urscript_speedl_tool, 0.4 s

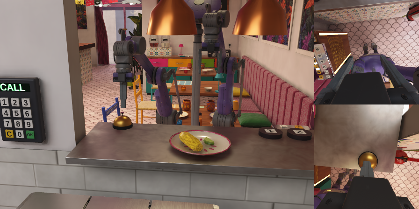R -145 342 1176, -2 98 -22, -99 0 10, 0. L 253 233 1390, 0 100 0, -99 0 12, 80. Camera 440, 0 28 96, 100 0 0

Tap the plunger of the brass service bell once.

speedl(in_tool([-0.006, 0.013, 0.003, 0.00, -0.01, 0.02]), a=5) # right
rq_move(255) # right
speedl(in_tool([0.000, 0.000, 0.000, 0.00, 0.00, 0.00]), a=5) # left
rq_move(0) # left
